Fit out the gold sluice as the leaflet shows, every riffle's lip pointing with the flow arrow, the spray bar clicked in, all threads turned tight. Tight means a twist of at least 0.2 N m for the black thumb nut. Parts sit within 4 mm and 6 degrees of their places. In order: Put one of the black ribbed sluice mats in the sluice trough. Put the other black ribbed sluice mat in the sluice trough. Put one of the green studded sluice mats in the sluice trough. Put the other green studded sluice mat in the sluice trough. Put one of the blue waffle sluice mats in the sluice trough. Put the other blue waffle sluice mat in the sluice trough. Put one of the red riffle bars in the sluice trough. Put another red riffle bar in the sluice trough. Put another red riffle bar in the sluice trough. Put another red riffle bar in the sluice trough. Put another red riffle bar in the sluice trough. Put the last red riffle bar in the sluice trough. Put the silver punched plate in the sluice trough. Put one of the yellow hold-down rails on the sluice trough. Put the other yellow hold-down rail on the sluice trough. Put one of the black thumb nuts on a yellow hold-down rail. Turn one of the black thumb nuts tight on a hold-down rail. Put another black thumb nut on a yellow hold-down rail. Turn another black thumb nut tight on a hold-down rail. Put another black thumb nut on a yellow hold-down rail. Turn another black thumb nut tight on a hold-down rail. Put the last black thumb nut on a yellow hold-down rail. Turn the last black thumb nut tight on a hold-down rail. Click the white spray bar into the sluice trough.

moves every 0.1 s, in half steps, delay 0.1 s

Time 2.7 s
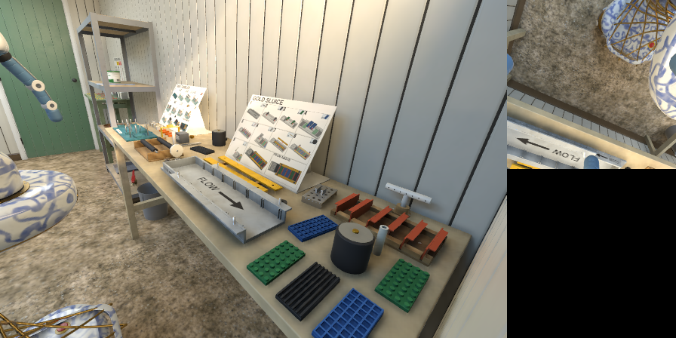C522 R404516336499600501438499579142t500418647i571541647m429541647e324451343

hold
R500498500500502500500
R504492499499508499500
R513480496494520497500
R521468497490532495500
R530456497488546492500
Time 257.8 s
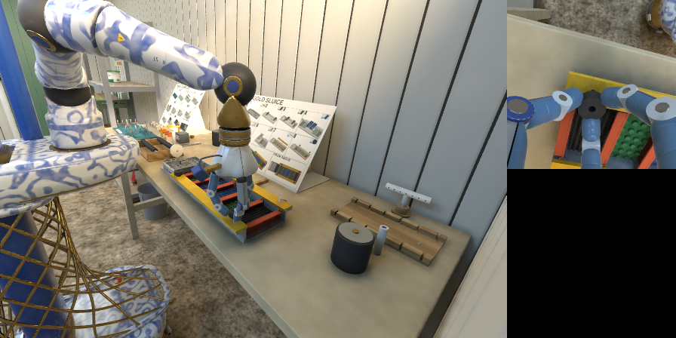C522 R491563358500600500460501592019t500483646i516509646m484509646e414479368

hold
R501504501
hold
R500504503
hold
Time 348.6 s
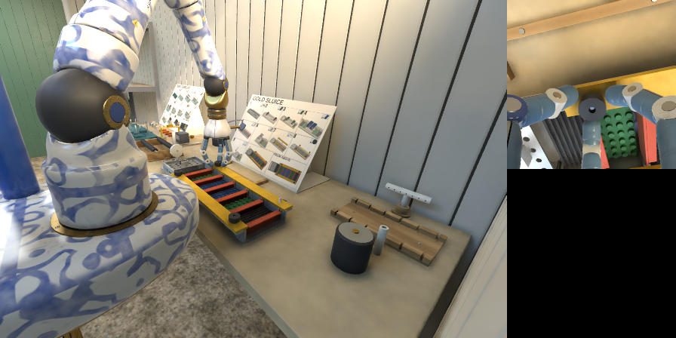C522 R472567438500600500495500400030t500477646i520512646m479512646e451443389

R500498500500396500500
R500498500499392499500
R500500500499394499500
R500500500499394501500
R501500499499392501500
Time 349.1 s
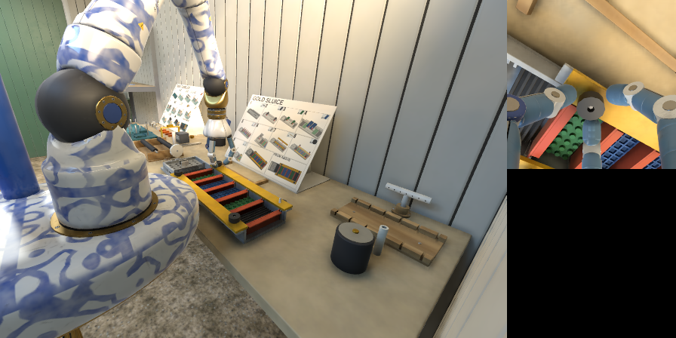C522 R472567438501600500576500435032t500476646i521512646m479512647e457443387

R501500499500392500500
R500500500500394500500
R500500500500394500500
R500500500500394500500
R500500500500394500500
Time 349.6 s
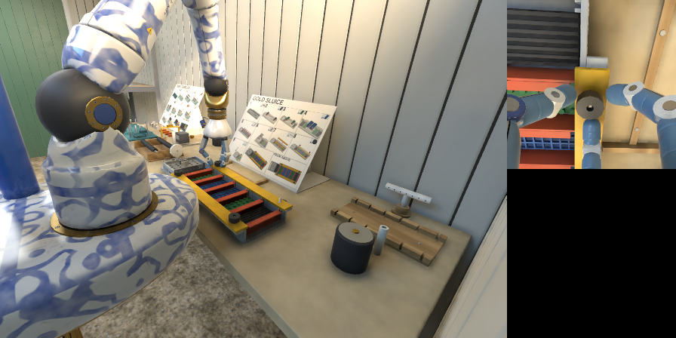C522 R472567438500600500595500531032t500476646i521512646m479512647e465444384

R500500500499392499500e539510489
R500500500499394499500
R500500500500394500500
R500500500499392501500
R500500500500392500500
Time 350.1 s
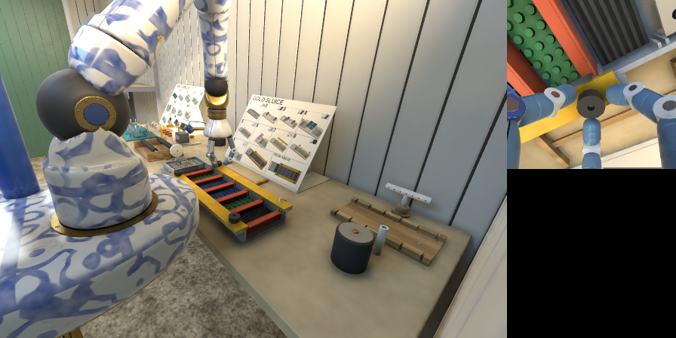C522 R472567438500600500525500597032t500476646i521512646m479512647e474446381

R500500500500394500500
R499500499499394499500
R501500499499392499500
R501500499500392500500e542524486
R500500500500394500500
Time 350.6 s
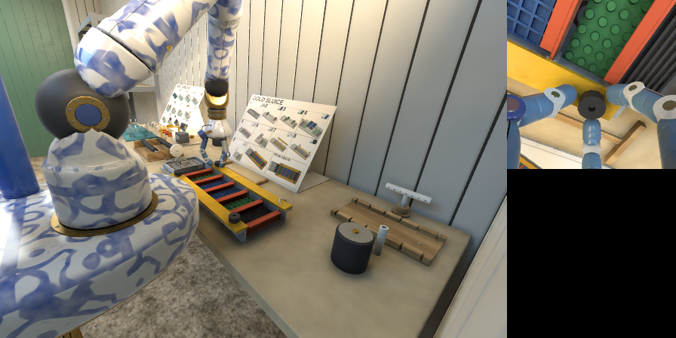C522 R472567438500600500430500572032t500476646i521512646m479512647e483450378

R500500500500394500500
R500500500500392500500
R500500500500392500500
R500500500500402500500t500501500i498499500m502498500e533528491
R499500499501438499500t500507500i494496500m507496500
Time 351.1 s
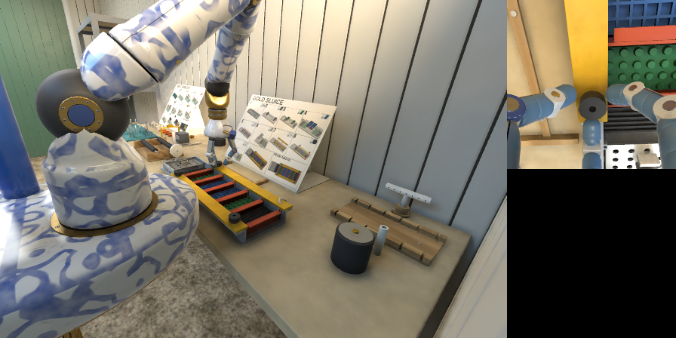C522 R472566438500600500402500479032t500476646i521512646m479512647e493457375

Rt500510501i491495501m509494500
R500500500500498500500t500501500i497498499m503498499
R500500500t500504497i492496495m510495494
Rt500510493i484491489m518490489
Ri485492491m516491490
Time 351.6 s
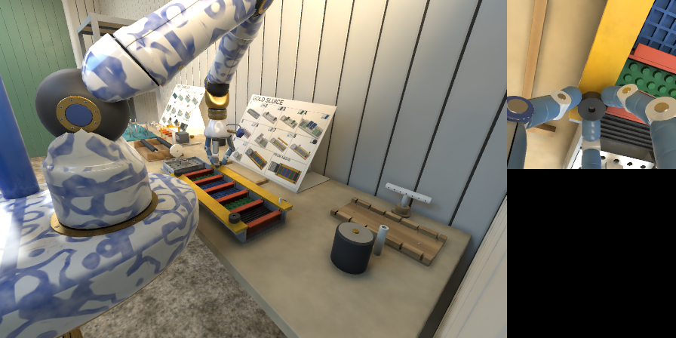C522 R472566438500600500412500453022t500481646i516509646m483509647e496460375

Ri486492492m515492491
Rt500508496
Rm515492492
hold
R500498500500506500500
R500498500500544500500
R501498501500586500500
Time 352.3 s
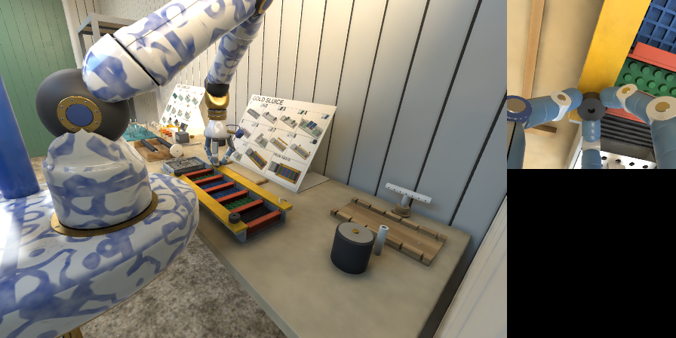C522 R472567438500600500409500459020t500482645i516508645m484509646e496460375

R500498500500604500500t500510495i485493491m515490491e469476507
R500496500500608500500t500511495i482492490m517489490
R501496499500610500500t500513493i480491488m519488488
R501498501500610500500t500514493i479490487m520487487
R501498501501608501500
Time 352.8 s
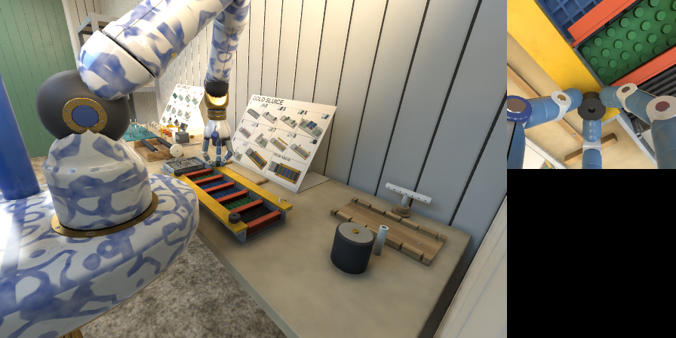C522 R472567438500600500415500553019t500482645i516508645m485509646e487453377

R500496500501608501500
R500496500500608500500e470482509
R500498500500608500500
R500498500500608500500i478492487m519487487
R500496500500610500500
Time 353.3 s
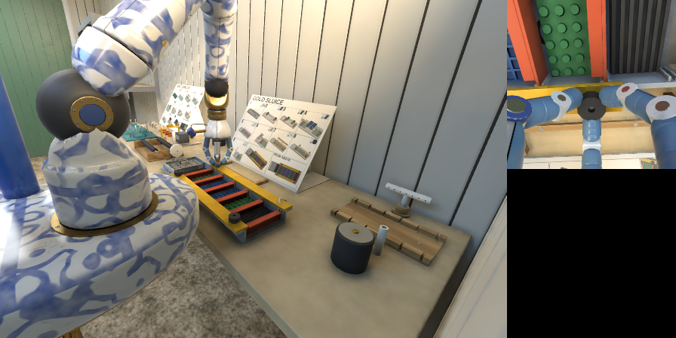C522 R472567438500600500501500600019t500482645i516507645m485509645e478448380

R500496500501608501500
R500498500501606501500
R500496500500608500500
R500496500500608500500
R500498500500608500500
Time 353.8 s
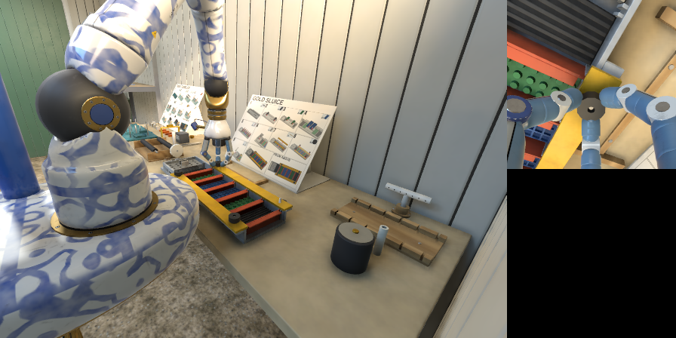C522 R472567438500600500586500551019t500482645i515508645m484508645e468445383

R500496500500604500500e476494506
R500496500501580499500
R501498499501554499500
R500496500500538500500t500512494i482492490m517489490
R500496500500530500500t500509496i486495493m513491493
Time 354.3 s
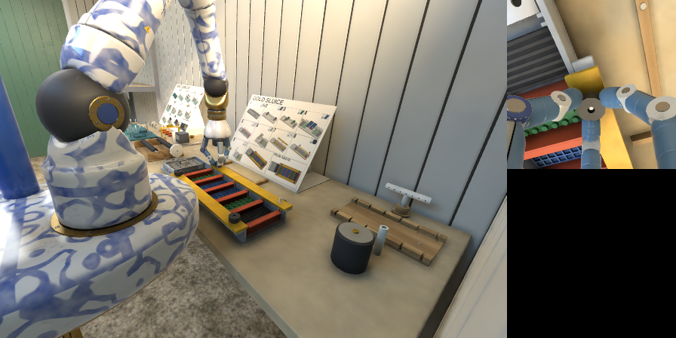C522 R472567438500600500598500479019t500482645i515508645m485508645e462443385

R500496500500522500500
R500498500501518499500t500510495i484494492m514490491
R500498500501516499500t500512494i482493490m516488490
R500496500500516500500t500514493i480492489m519487488
R501498501500514500500i479491488m520486487
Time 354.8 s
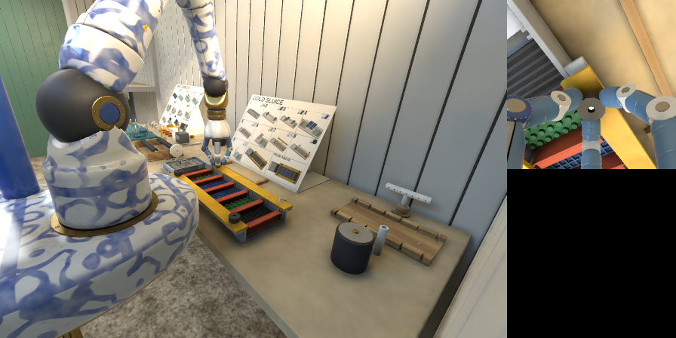C522 R472567438500600500592500460019t500482645i516508645m484509646e460443386

R501498501500512500500
R500496500500512500500
R500496500500512500500
R500498500500510500500
R500498500500510500500
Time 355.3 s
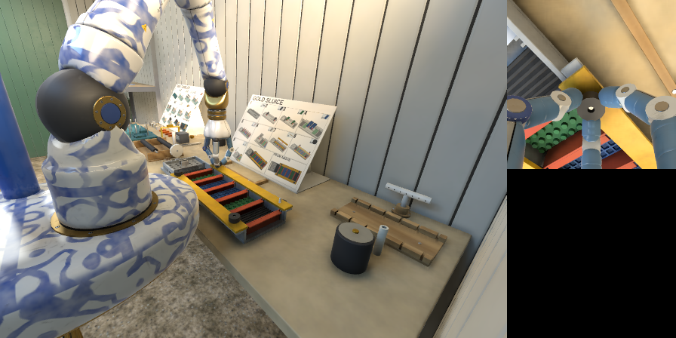C522 R472567438500600500587500450019t500482645i516507645m485509646e459443386

R500496500500510500500
R501496501501510499500
R501498501503510500500t500515492i478493487m518485487
R500496500501510501500
R500496500500508500500
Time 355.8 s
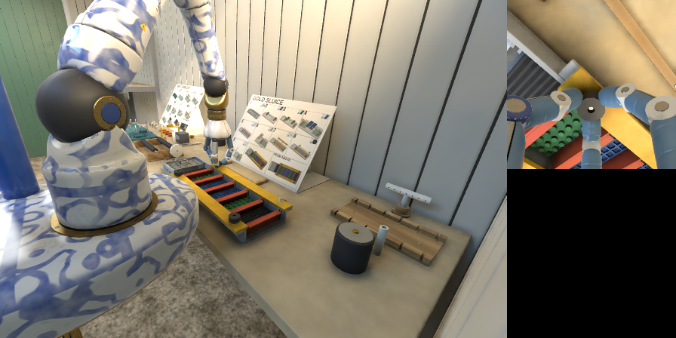C522 R472567438500600500582500442019t500482645i516507645m485509646e458443387

R500498500500508500500
R500496500500508500500
R501496501500508500500
hold
hold
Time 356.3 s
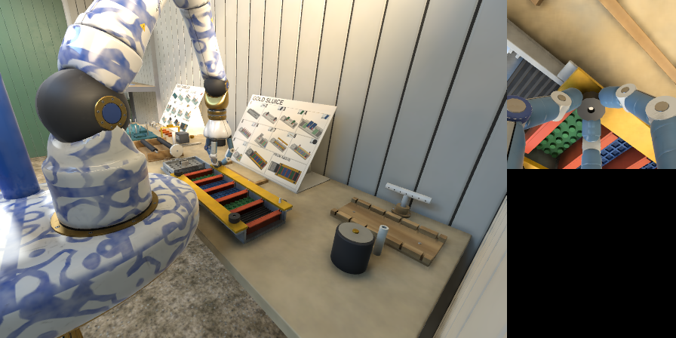C522 R472567438500600500578500437019t500482645i516507645m485509646e458443387

R500498500500506500500t500516491i476492485m521483484
R500496500500512500500t500518490i474491484m522482483
R500496500500514500500m523482483
R499496501500514500500i474491483
R499496501501512499500
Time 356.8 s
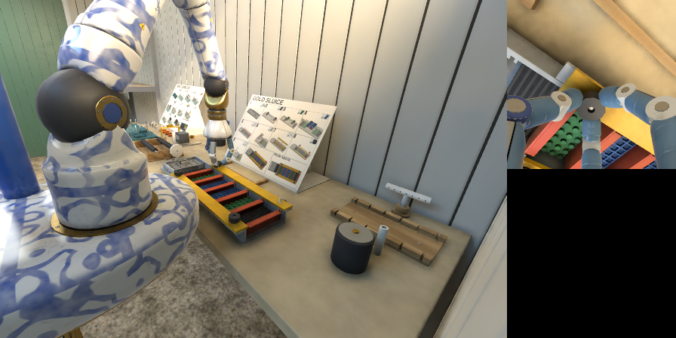C522 R472567438500600500573500431019t500482645i516507645m485509646e457443387

R500496500501512499500
R500496500500512500500
R500496500500510500500
R500496500500510500500
R500496500500510500500
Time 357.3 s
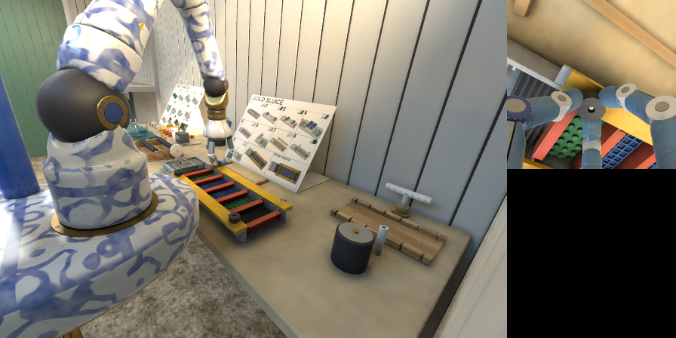C522 R472567438500600500566500425019t500482645i516507645m485509646e456443387

R500496500500510500500i473491483m522481483
R500496500500510500500
R500496500500512500500
R500496500500512500500
R499496501501510499500
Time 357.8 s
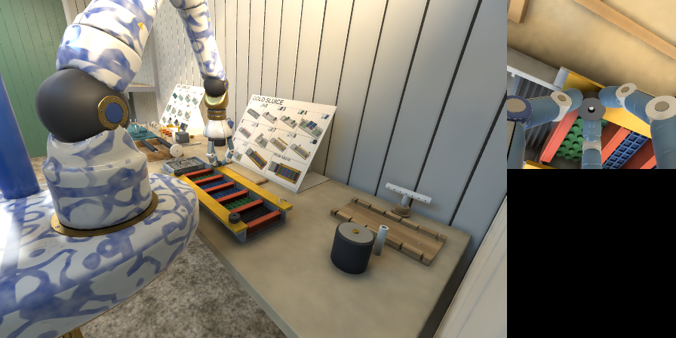C522 R472567438500600499559500419019t500482645i516507645m485509646e455443388

R500496500501510499500i473492483m521480483
R500496500501510501500
R500496500501510501500
R500496500500510500500
R500496500500510500500
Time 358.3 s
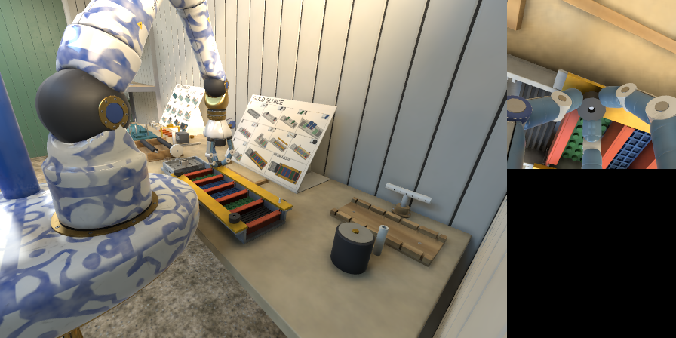C522 R472567438500600500552500415019t500482645i516507645m485509646e455443388

R500496500500508500500
R500496500500508500500t501518490i472493483m521479482
hold
hold
Rt501514493i478495488m518486488
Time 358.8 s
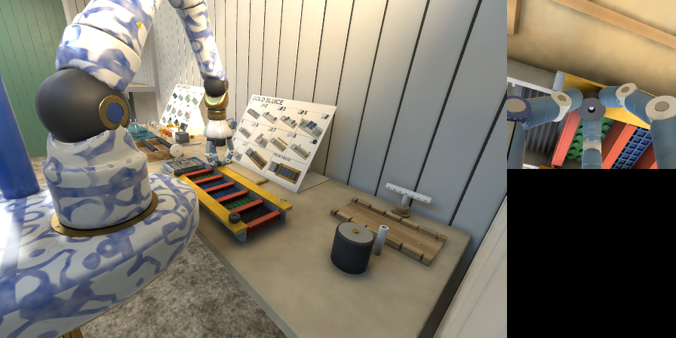C522 R471567438500600500548500412019t500482645i516507645m485510646e454443388

Rt500505498i492498497m506494497
Rt500499500i501500500m499500500
Rt500499500i501501500
R500498500t500498500m498500500
Rt500498499i501501499m498500499
hold
Ri501501500
Rt500501500m499500500
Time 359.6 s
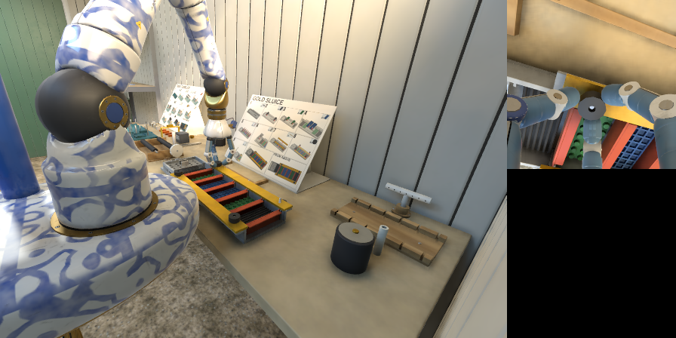C522 R471567438500600500547500412026t500479644i519509645m482511645e454443388

Rt500499502i502502501m497501501
Rt500497502i502503501
hold
Rt500498501
R500496500t500497500i502502500m498501500
R501472499500492500500t500497500
R507446493500478500500t500498500m498501500
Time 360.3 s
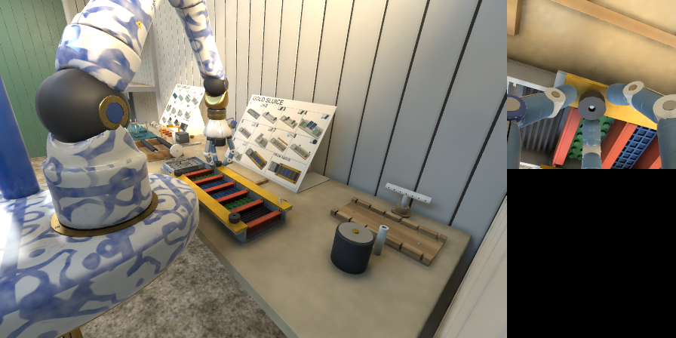C522 R471567438500600500547500412033t500475646i521512646m479512646e454443388

R532442473501448501500
R557454453503422503500
R570472443501408504500
R570488443501406504500
R567498446500406503500
